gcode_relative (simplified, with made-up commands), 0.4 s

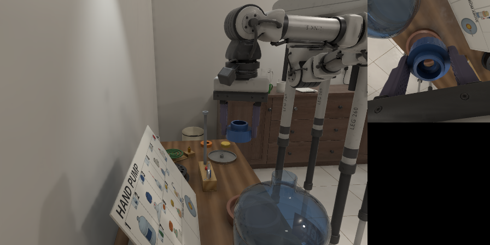R 755 216 317, -1 0 -100, 68 -73 0, 55. Base. Camera 1105 607 504, -45 -84 -31, -88 48 -2

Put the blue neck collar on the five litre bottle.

G91 G1 X19.1 Y74.9 Z-2.9 A0.0 B0.3 C14.3 S45.1
